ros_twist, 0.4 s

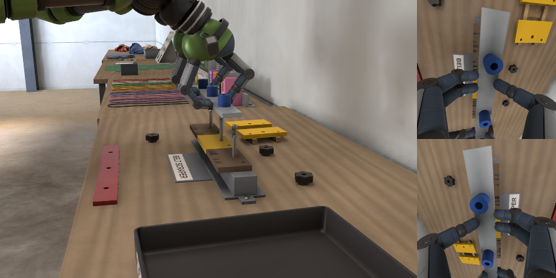R 462 -119 135, 18 0 -98, -98 -1 -18, 22, tips 0 -19 128, 12 20 130, -12 20 130. L 462 37 135, 17 -1 -99, 99 0 17, 22, tips 0 19 128, 12 -20 130, -12 -20 130. Base. Camera 307 -892 280, 16 95 -25, 98 -17 -1

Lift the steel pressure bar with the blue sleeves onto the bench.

right_twist: {linear: {x: -0.190, y: -0.001, z: -0.034}, angular: {x: 0.00, y: 0.00, z: 0.00}}
right_gripper: {position: 0.007}
right_thumb: {thumb_x: 0.000, thumb_y: 0.000, thumb_z: 0.000}
right_index: {index_x: 0.000, index_y: 0.000, index_z: 0.000}
right_middle: {middle_x: 0.000, middle_y: 0.000, middle_z: 0.000}
left_twist: {linear: {x: -0.192, y: -0.001, z: -0.030}, angular: {x: 0.00, y: 0.00, z: 0.00}}
left_gripper: {position: 0.007}
left_thumb: {thumb_x: 0.000, thumb_y: 0.000, thumb_z: 0.000}
left_index: {index_x: 0.000, index_y: 0.000, index_z: 0.000}
left_middle: {middle_x: 0.000, middle_y: 0.000, middle_z: 0.000}
cmd_vel: {linear: {x: 0.000, y: 0.000}, angular: {z: 0.000}}
